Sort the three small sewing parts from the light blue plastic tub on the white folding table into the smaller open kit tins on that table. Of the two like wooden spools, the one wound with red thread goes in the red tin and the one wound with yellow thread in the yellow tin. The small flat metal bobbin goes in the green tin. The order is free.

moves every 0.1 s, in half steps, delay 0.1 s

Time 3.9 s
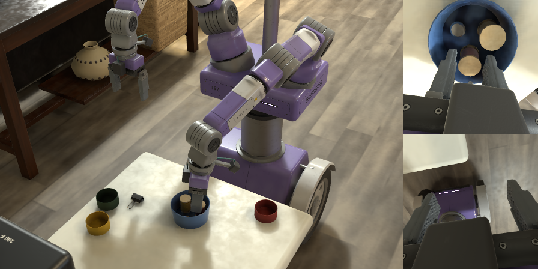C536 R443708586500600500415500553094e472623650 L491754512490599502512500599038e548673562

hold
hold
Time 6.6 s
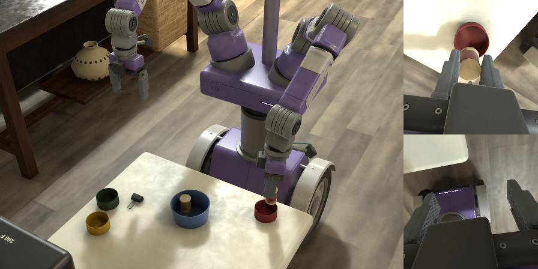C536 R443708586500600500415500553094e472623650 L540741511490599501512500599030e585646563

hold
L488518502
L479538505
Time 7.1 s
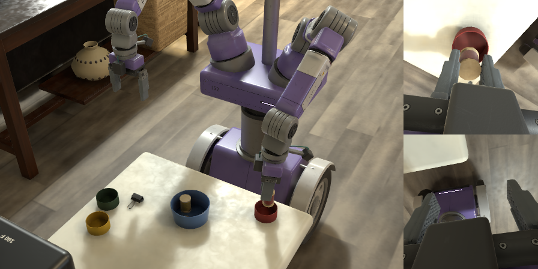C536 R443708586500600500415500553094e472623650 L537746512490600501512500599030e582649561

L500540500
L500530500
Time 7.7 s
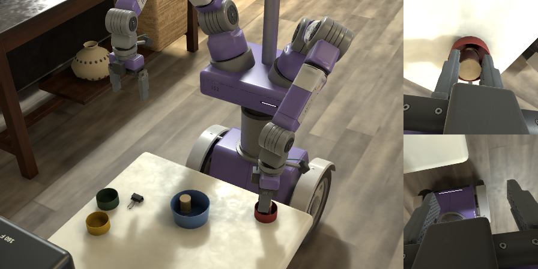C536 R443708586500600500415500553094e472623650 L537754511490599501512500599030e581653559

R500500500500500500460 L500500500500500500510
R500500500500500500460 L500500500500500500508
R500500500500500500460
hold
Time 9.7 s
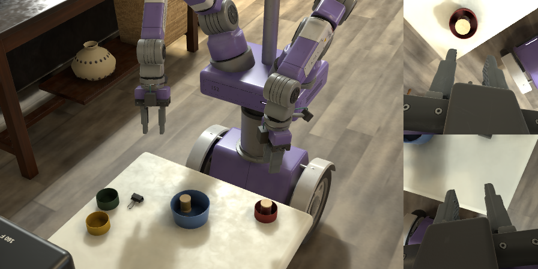C536 R464724550501592461400501500037e472631637 L543720519495600498471500596038e586630575

R549548417465454497500 L544462552502468495500
R548552420466456495500 L550478559502470495500
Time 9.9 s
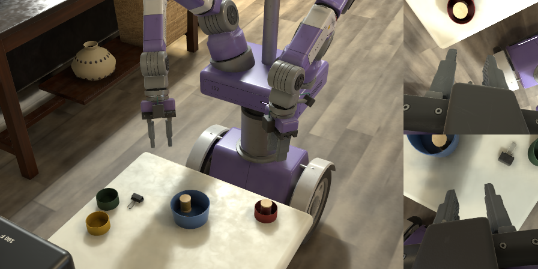C536 R468728543507588453401500487037e469634635 L547716523496600498462500593038e587628578

R544552421470462492500 L547494556503474497500
R542552426476466492500 L540506547503480497500
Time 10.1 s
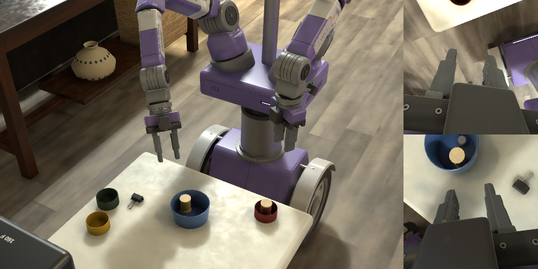C536 R474734535517582445404500471037e463643631 L552715530498600498452501588038e591623584

R536548439480474492500 L528510532503488497500
R526542453485482493500
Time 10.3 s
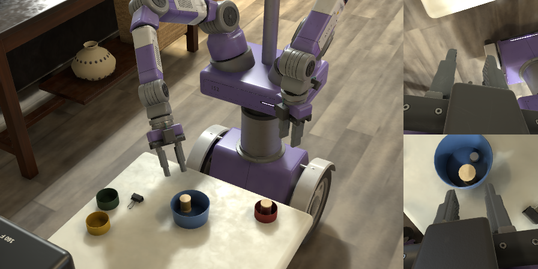C536 R479741525528575440409500458037e457661626 L557716535499600499446500584038e594620589

R515528469490488495500
hold
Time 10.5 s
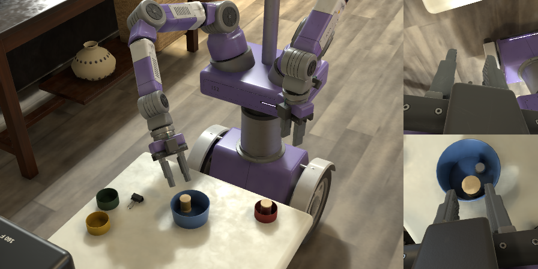C536 R481744522532573439411500454037e456665625 L557716535500600500445500584038e594620589

hold
L501500502
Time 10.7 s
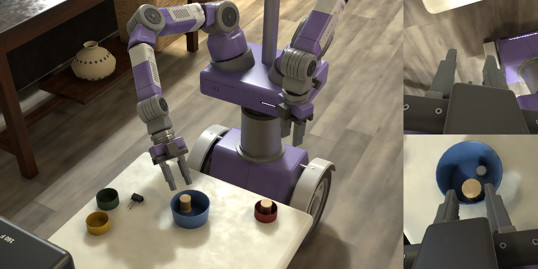C536 R481745521533572439412500453037e455669624 L557716535500600500446500584038e594620589

hold
R504508494
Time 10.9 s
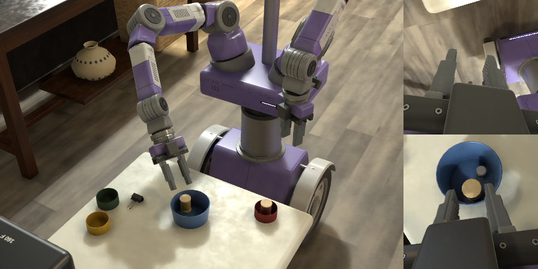C536 R481744522533572439412500453037e455668624 L557716535500600500446500584038e594620589

R509518484
R513526476
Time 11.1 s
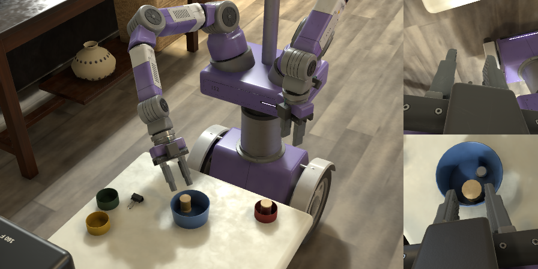C536 R482746520533572439412500453037e456670622 L557716535500600500446500584038e594620589

R513530476
R512526479
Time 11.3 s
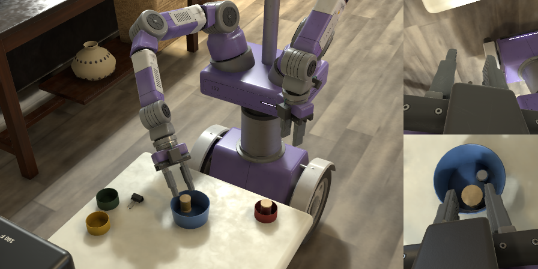C536 R483749518533572439412500453037e457672621 L557716535500600500446500584038e594620589

R509518484
R506510492
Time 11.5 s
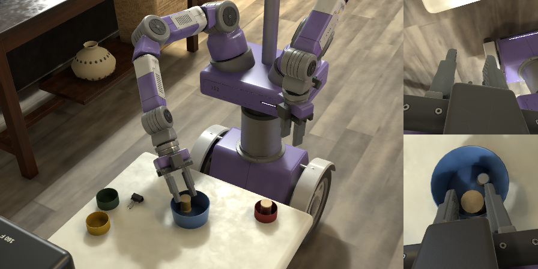C536 R485751516533572439412501453037e458675619 L557716535500600500446500584038e594620589

R501504497
hold
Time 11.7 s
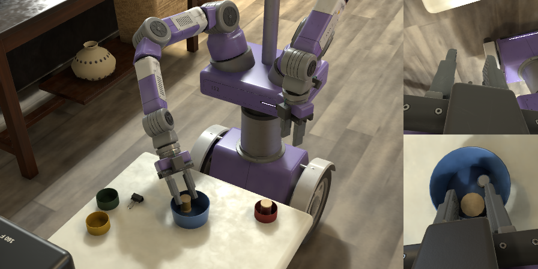C536 R485752515533572439412500453037e459676618 L557716535500600500446500584038e594620589

hold
R500500500500500500483
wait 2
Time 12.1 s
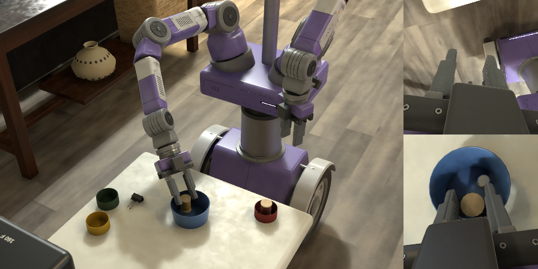C536 R485752515533572439412500453037e459676618 L557716535500600500446500584038e594620589

hold
hold
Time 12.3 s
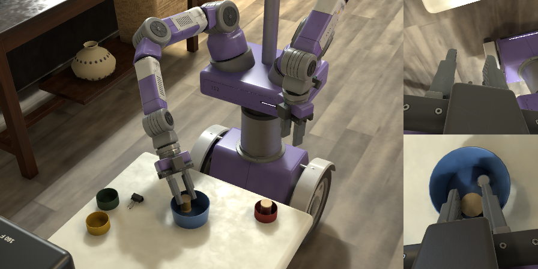C536 R485752515533572439412500453030e459676618 L557716535500600500446500584038e594620589

hold
R500484500
R500456500
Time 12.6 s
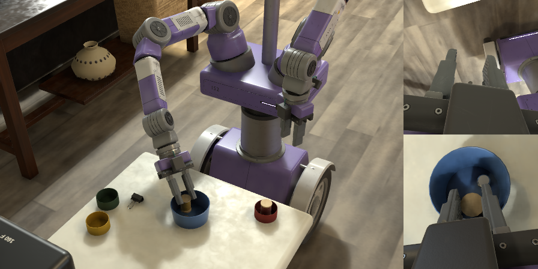C536 R485752515533572439412500453030e459676618 L557716535500600500446500584038e594620589

R497432499500502500500 L500500500
R489422500500504500500
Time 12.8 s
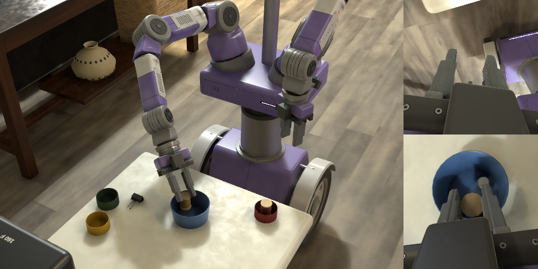C536 R485748515533572439412500453030e459673618 L557716535500600500446500584038e594620589

R461436499498516501500
R421462498496534499500
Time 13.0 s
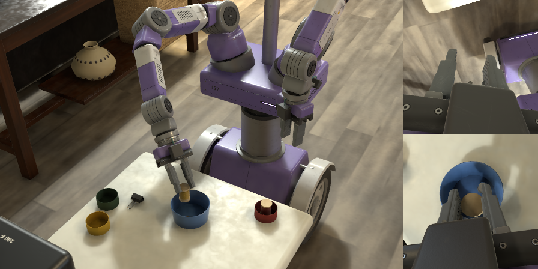C536 R484739515532572438411500455030e460667620 L557716535500600500446500584038e594620589

R397486496493546498500
R389498497493556498500
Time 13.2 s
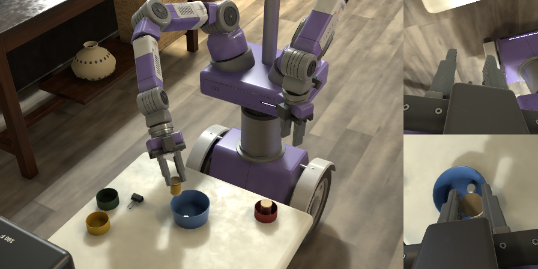C536 R476735515524571434406500466030e459662622 L557716535500600500446500584038e594620589

R389502497493560498500
R389502497492562501500
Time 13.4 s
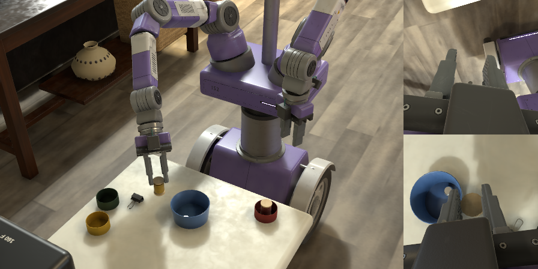C536 R460734514506568427400500492030e463657622 L557716535500600500446500584038e594620589

R389506497492560503500
R389506497492556503500
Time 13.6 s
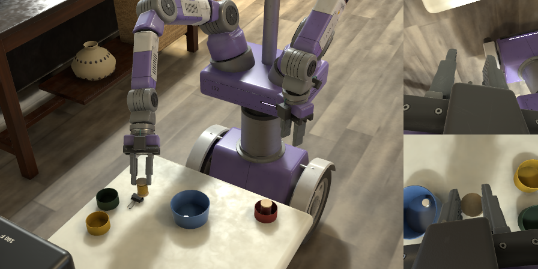C536 R451735514494567426400500509030e466655620 L557716535500600500446500584038e594620589

R401508496493546505500
R423512497495532504500
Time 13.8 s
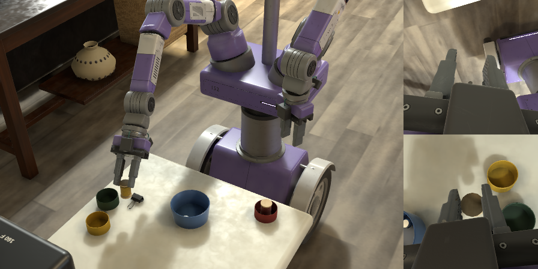C536 R439736514478565427405500530030e472655615 L557716535500600500446500584038e594620589

R452510496499520503500
R480506498
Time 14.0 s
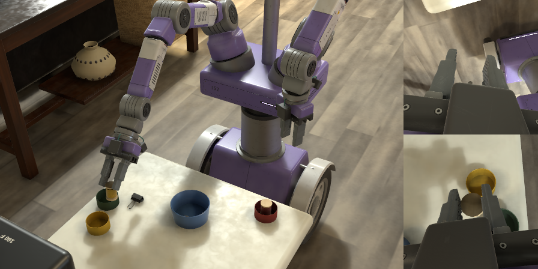C536 R430737514467563429409500542030e476659612 L557716535500600500446500584038e594620589

R497502499500502500500
hold
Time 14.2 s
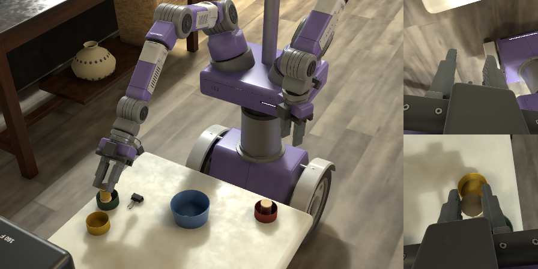C536 R427737513465563431411499545030e477660610 L557716535500600500446500584038e594620589

hold
hold
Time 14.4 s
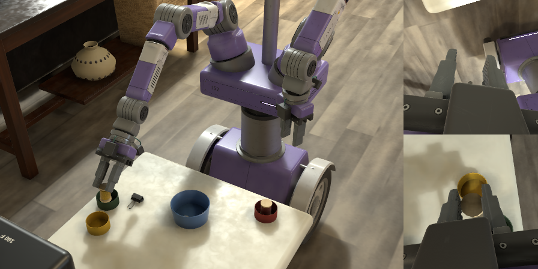C536 R427738513465563431411500545030e477660610 L557716535500600500446500584038e594620589

R492504482498500501500
R482508460
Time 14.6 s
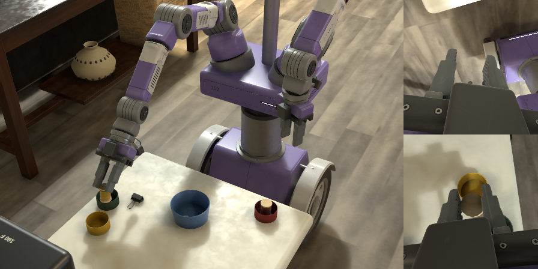C536 R427737513465562430411500545030e477660610 L557716535500600500446500584038e594620589

R479514452498500501500
R480514454497500503500
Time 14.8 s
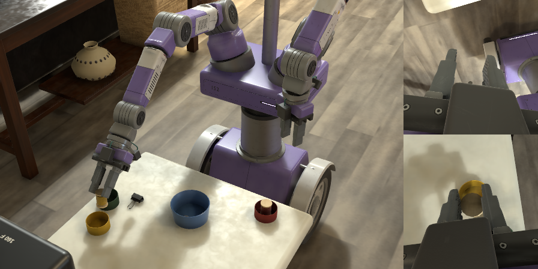C536 R424739506464562430411500545030e476670608 L557716535500600500446500584038e594620589

R484522467497500503500
R492532482496500501500
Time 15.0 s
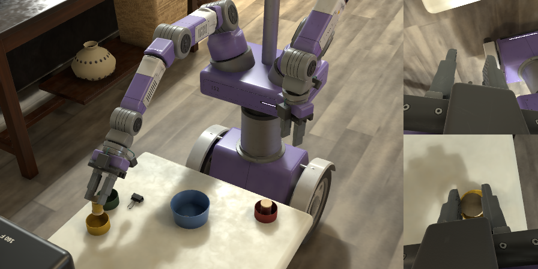C536 R422741502464561429411499545030e475679606 L557716535500600500446500584038e594620589

R497538492
R499538498
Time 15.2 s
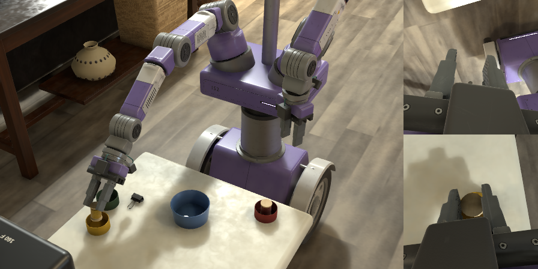C536 R422746501464560429411500545030e475684606 L557716535500600500446500584038e594620589

R500532500
R500526500
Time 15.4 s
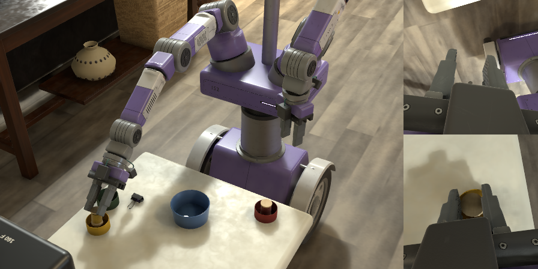C536 R422749501464560429411500545030e475687606 L557716535500600500446500584038e594620589

R500514500
hold
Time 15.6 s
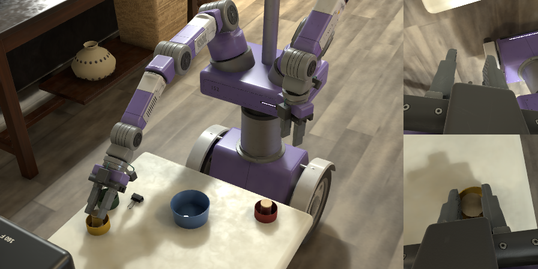C536 R422751501464560429411500545030e475688606 L557716535500600500446500584038e594620589

hold
R498500501500500500510
R498500501500500500508
hold
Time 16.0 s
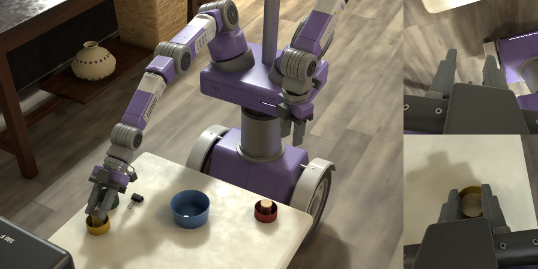C536 R422751501464560429411500545030e475689606 L557716535500600500446500584038e594620589

hold
hold
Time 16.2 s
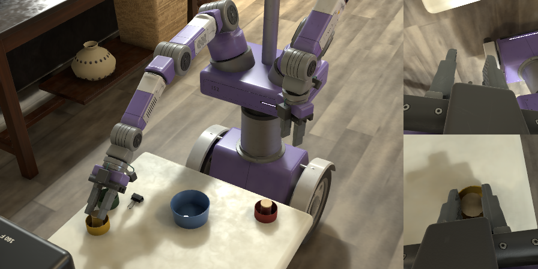C536 R422751501464560429411500545036e475689606 L557716535500600500446500584038e594620589

hold
R502496499
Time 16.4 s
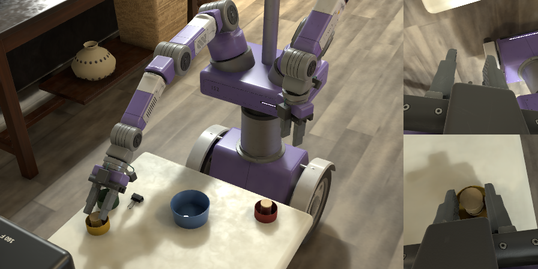C536 R422751501464560429411500545038e475689606 L557716535500600500446500584038e594620589

R506474500502500499500
R516454503504500499500
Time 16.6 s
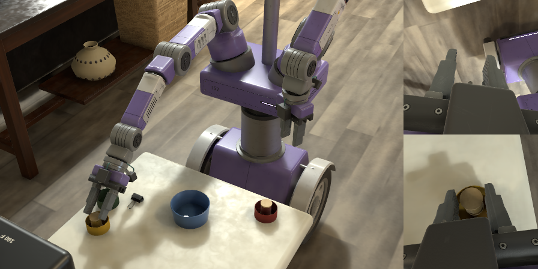C536 R422751501464560429411500545038e475689606 L557716535500600500446500584038e594620589

R551460507509502495500
R585478513516504490500
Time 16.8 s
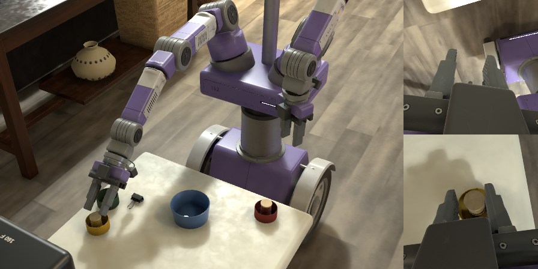C536 R424746502464561429411500545038e476682606 L557716535500600500446500584038e594620589

R601488516521504488500
R604496519523504488500
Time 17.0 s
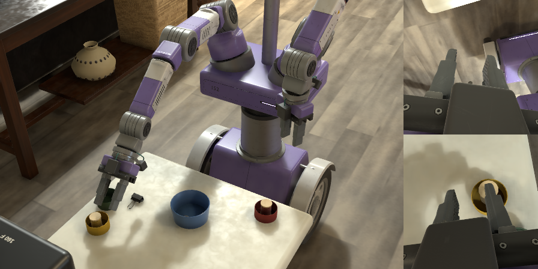C536 R433743503465566433411500546038e482673604 L557716535500600500446500584038e594620589

R606502518527506486500
R608504517529506486500
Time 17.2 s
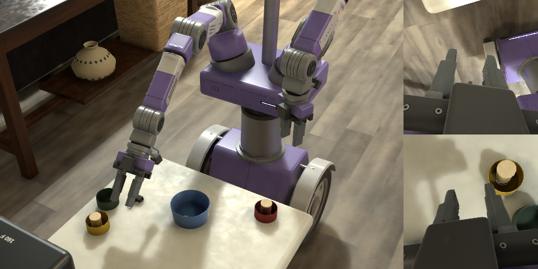C536 R447743506468575442412500548038e493666602 L557716535500600500446500584038e594620589

R610506517526506484500
R608508517526504484500
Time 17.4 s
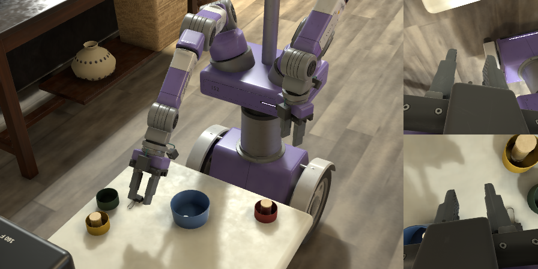C536 R456743507470580448413500550038e496665602 L557716535500600500446500584038e594620589

R603510517525504487500
R596512515519504489500
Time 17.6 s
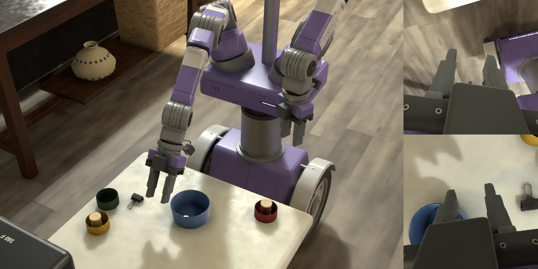C536 R470744509475588459414500551038e504665600 L557716535500600500446500584038e594620589

R579512513514502491500
R559512511510502492500
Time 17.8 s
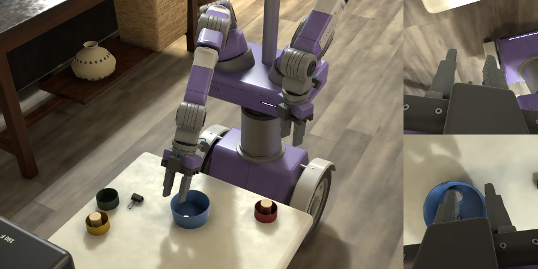C536 R478745510477591464415500552038e507665600 L557716535500600500446500584038e594620589

R532510506
R511502500502500499500
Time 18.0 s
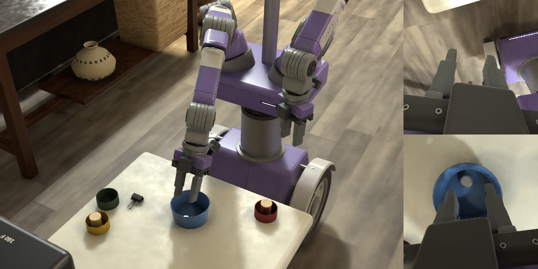C536 R485746512480592468415500553038e509666600 L557716535500600500446500584038e594620589

hold
hold
